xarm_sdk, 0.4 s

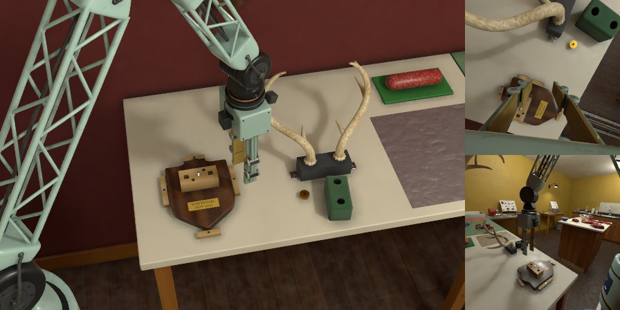R 637 195 104, -1 1 -100, -2 -100 -1, 58. Camera 188 -734 1312, 27 60 -75, 90 -43 -2
arm.set_servo_cartesian([637.3, 195.3, 104.3, -179.4, 0.5, -1.2])
arm.set_gripper_position(282)

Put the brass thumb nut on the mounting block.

arm.set_servo_cartesian([731.1, 135.0, 102.1, -180.2, -0.2, 10.2])
